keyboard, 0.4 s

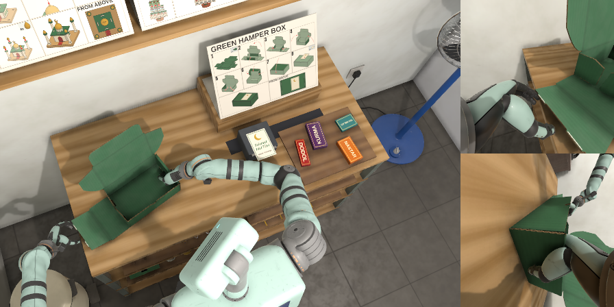R -142 1579 587, -35 78 53, -81 3 -58, 3, tips 9 30 103, 16 45 103, 3 46 104. L -449 1579 358, 61 77 19, 48 -16 -87, 52, tips 12 -7 104, 18 -72 105, 4 -71 105. Base. Camera 1604, 5 92 39, 100 -6 0

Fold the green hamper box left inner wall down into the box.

R> f3 i1 q2 x3 L> d26 r13 w5 i10 e4 j3 x1
